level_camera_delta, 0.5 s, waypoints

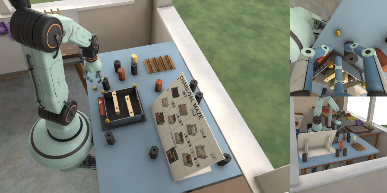R -270 829 659, -5 100 -9, 91 8 41, 31, tips 0 -23 147, 20 12 146, -20 12 146. Base. Camera 932, 1 84 55, 100 -1 0

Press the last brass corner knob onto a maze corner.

R479547501499507502501t500500500i500500500m501499500 B500500500
